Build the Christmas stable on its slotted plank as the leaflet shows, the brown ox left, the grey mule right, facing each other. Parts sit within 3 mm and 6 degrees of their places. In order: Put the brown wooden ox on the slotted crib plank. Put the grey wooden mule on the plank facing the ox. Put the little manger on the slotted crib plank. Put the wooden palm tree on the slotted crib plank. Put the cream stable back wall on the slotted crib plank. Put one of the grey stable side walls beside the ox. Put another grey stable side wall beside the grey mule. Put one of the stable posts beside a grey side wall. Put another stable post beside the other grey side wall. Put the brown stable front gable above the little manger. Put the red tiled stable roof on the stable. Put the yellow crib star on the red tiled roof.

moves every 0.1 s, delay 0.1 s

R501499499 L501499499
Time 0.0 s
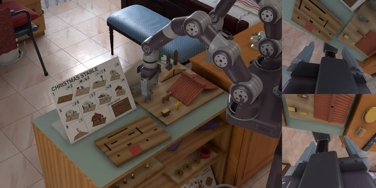C538 R591809717501600500547500588094e622693694 L510811655499600500547500588094e556710625

B500501504
B499503514
B497506527
B496509540
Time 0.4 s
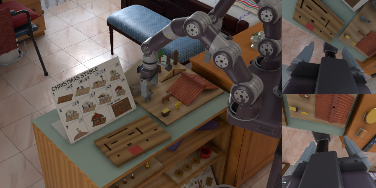C538 R588809715501600499545500589094e621693694 L510811652499600500545500589094e555710623

B495511552
B494514562
B493515570
B493516575
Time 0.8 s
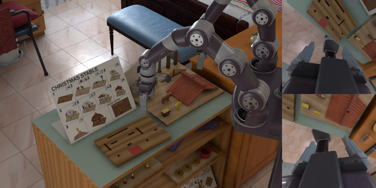C538 R575809700501600500530500595094e611693685 L507811625500600500530500595094e557710606

B493517578
B493517578
B493516574
B493515568
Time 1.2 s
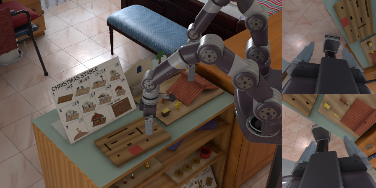C538 R559809676501600500508500600094e599693670 L510811587500600500508500600094e563710580

B494513561
B495511551
B497509539
B498506525
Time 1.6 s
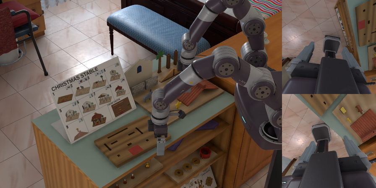C538 R552808656501600500492500600094e591693656 L519811560499600500491500600094e572710561

B499502512
B500498509
B502493517
B504488531
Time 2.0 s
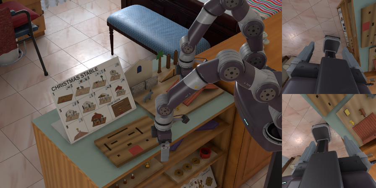C538 R550808651501600500487500599094e589693652 L521811554500600500487500599094e575710556

B505483544
B507478555
B509474564
B510472572
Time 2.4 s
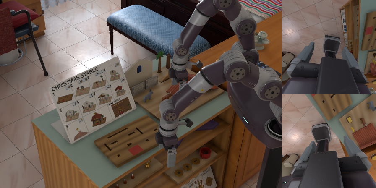C538 R542808645501600500474500596094e581693651 L526811545500600500473500596094e579710555

B510471577
B510471578
B510471576
B510472572
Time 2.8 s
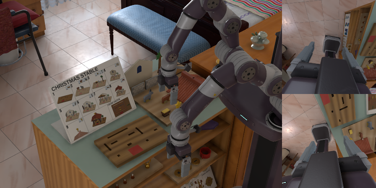C538 R529809634501600500453500588094e567693648 L536811532500600500453500588094e586710553

B509474566
B507478557
B505482547
B504487534
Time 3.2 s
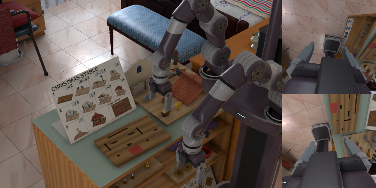C538 R521809622501600501437500578094e555693642 L546811524500600500437500578094e592710553

B503493520
hold
hold
hold
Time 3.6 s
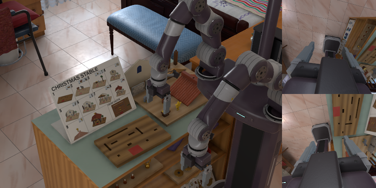C538 R519809618501600501434500575094e551693640 L550811521500600500433500575094e594710553

hold
hold
hold
hold
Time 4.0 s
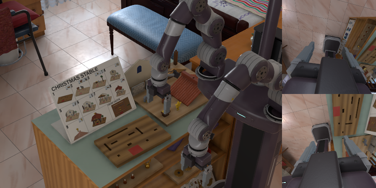C538 R519809618501600501434500575094e551693640 L550811521500600500434500575094e594710553

hold
R502503508
R503507517
R505513528
R506517537
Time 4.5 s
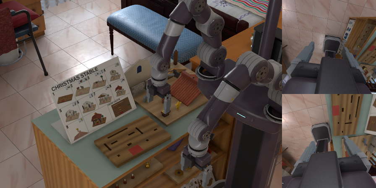C538 R520810621501600500434500575094e551693641 L550811521500600500434500575094e594710553

R507521545
R507523548501501501460
R508523549501501501460
R508523549501501500460
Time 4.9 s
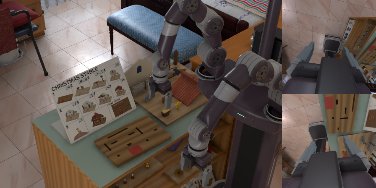C538 R522819638501600500434501575079e545696647 L550811521500600500434500575094e594710553

R508523549501501500480e485517529 Le500500500
R508523550e489520533 Le500499500
R508522550e491520537 Le499499500
R507522550e496521539 Le499499499
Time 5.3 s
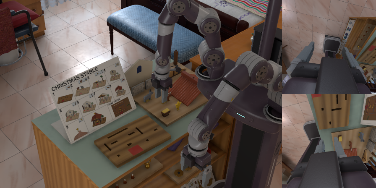C538 R525829658501600500435501576034e537703658 L550811521500600500434500575094e594710553

R507521549
R506520549501501501500
R506519550
R506519550
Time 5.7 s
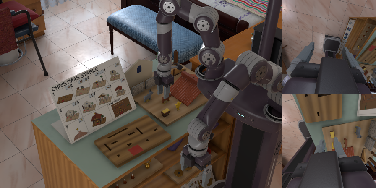C538 R529840678501600499435501576034e534713676 L549811521500600500434500575094e593710553

R506520550
R506521550
R506521547501501500500
R505520541
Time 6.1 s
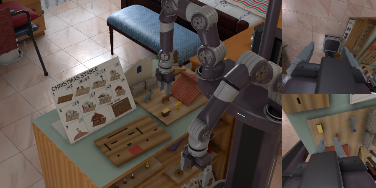C538 R531850698500600499435501576034e537722694 L550811521500600500434500575094e593710553

R503517530
R502513518
R500506509
hold
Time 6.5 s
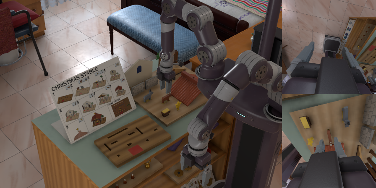C538 R533858710500600499436501577034e538731705 L550811522500600500434500575094e593710553

hold
hold
R501499500
hold
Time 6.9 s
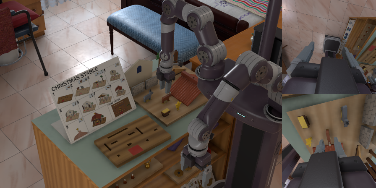C538 R533858711500600500436500577034e538731705 L550811521500600500434500575094e593710553

R502502499
R503508499
R503514499
R503520498
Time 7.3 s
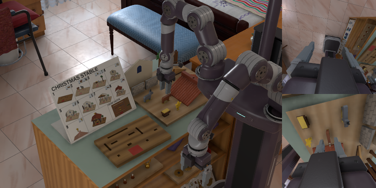C538 R533860711500600500436500577034e539733705 L550811521500600500434500575094e593710553

R502523498
R501523499
R501518500
R501513500
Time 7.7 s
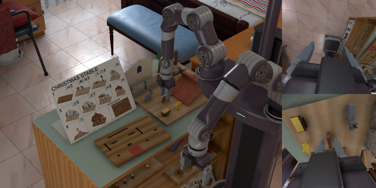C538 R533869710500600499436500577034e539742704 L550811521500600500434500575094e593710553

R501507500
hold
hold
hold
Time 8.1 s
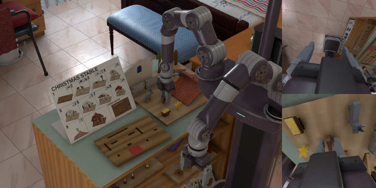C538 R533874710500600499436500577034e539747704 L550811521500600500434500575094e593710553

R501499500500500500466
hold
hold
hold
